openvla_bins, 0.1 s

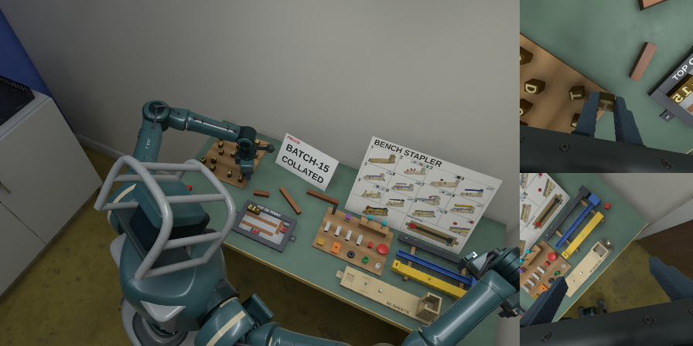R 507 263 827, 25 45 86, 48 71 -51, 110. L -44 3 1390, 0 58 81, -4 81 -58, 21. Base. Camera 1203, 1 -59 -81

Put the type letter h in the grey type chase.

128 128 128 128 128 128 255 136 146 116 129 138 140 0 128 128 128
